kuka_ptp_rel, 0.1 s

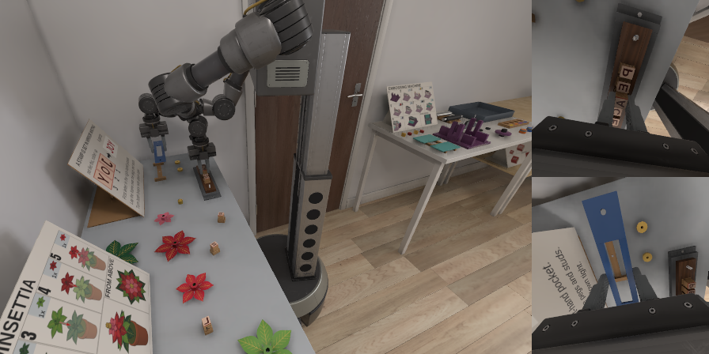R joints 24 -5 -6 78 -10 -103 -88, 556 -168 924, 0 0 -100, -96 -27 0, 43. L joints 62 -14 -117 74 -64 -21 -73, 350 -67 858, 0 0 -100, -96 -29 0, 19. Torso joints 940. Base. Camera 194 921 1441, -10 -84 -54, -99 11 1

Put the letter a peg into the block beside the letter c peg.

R: GRIP(33.0)
L: PTP_REL {A1 0.05, A2 0.18, A3 -0.01, A4 0.15, A5 0.05, A6 -0.01, A7 -0.05}
L: GRIP(0.0)
